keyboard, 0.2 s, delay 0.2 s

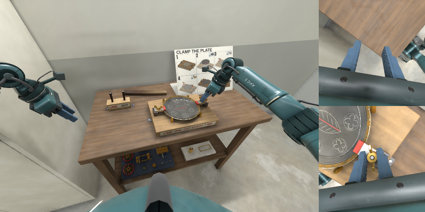R 237 389 511, -29 94 18, 52 0 85, 19. L -347 335 331, 26 94 22, 64 0 -77, 40. Base. Head 0 41. Camera 482, 0 66 76, 100 0 0

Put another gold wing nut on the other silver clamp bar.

R> f1 k2 l3 z28
